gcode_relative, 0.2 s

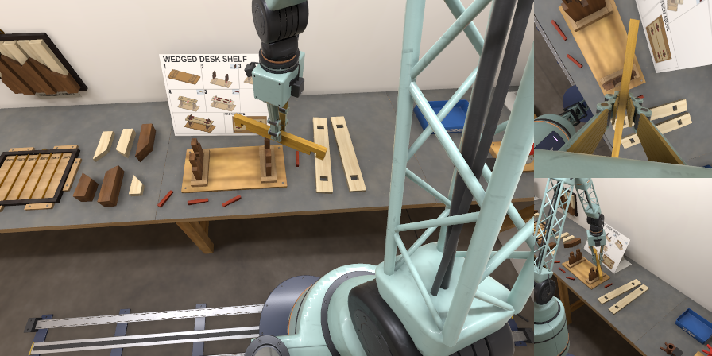R 552 135 202, 1 -3 -100, 84 -54 2, 17. Base. Camera 47 205 780, 51 -4 -86, -7 -100 0

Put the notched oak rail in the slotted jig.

G91 G1 X0.9 Y54.2 Z9.3 A0.1 B0.4 C12.9 S8.6
